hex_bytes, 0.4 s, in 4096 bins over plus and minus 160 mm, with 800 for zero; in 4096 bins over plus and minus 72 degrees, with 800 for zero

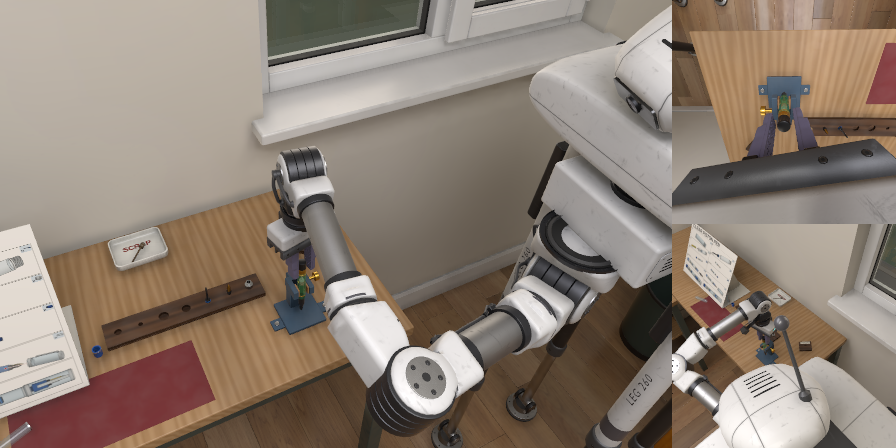R -23 783 674, 1 100 -1, -76 0 -65, 26. Base. Camera 931, 4 71 71, 100 -5 0

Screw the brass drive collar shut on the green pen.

8028028028087FF3AFC37800800800
